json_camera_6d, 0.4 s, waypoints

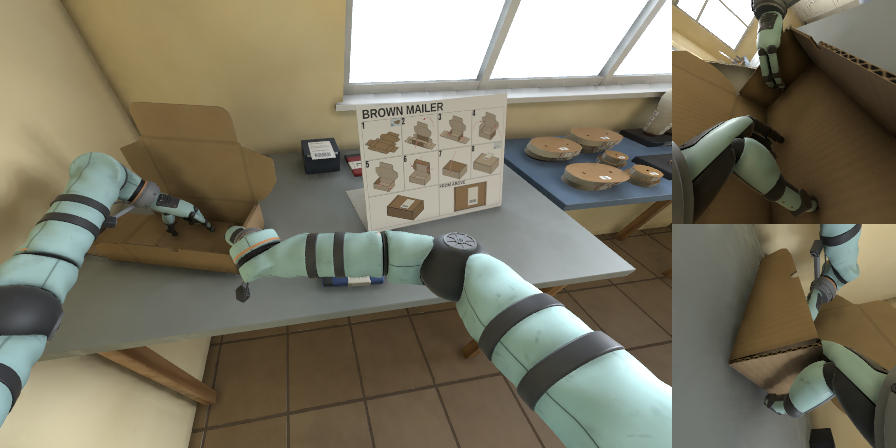R -203 48 565, 2 24 97, -82 -55 15, 26, tips 12 20 104, 18 59 105, 4 59 105. L -361 16 608, -1 64 77, -99 12 -12, 54, tips 14 7 103, 13 -81 105, 5 -37 62. Base. Head -3 30. Camera 456, 1 -71 -70
{"right": {"position": [-0.203, 0.048, 0.565], "rotation": [-0.575, 0.798, -0.180, -0.818, -0.555, 0.154], "gripper": 0.026, "thumb": [0.012, 0.020, 0.104], "index": [0.018, 0.059, 0.105], "middle": [0.004, 0.059, 0.105]}, "left": {"position": [-0.361, 0.016, 0.608], "rotation": [0.169, 0.756, -0.633, -0.986, 0.124, -0.115], "gripper": 0.054, "thumb": [0.014, 0.007, 0.103], "index": [0.013, -0.081, 0.105], "middle": [0.005, -0.037, 0.062]}, "base": [0.000, 0.000, 0.000], "head": [-0.052, 0.520]}

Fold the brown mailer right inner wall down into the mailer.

{"right": {"position": [-0.195, 0.056, 0.578], "rotation": [-0.569, 0.807, -0.160, -0.822, -0.552, 0.143], "gripper": 0.026, "thumb": [0.013, 0.020, 0.104], "index": [0.018, 0.058, 0.105], "middle": [0.004, 0.059, 0.105]}, "left": {"position": [-0.364, 0.030, 0.621], "rotation": [0.165, 0.748, -0.643, -0.986, 0.131, -0.100], "gripper": 0.038, "thumb": [0.016, 0.006, 0.102], "index": [0.016, -0.074, 0.107], "middle": [0.005, -0.036, 0.063]}, "base": [0.000, 0.000, 0.000], "head": [-0.055, 0.520]}
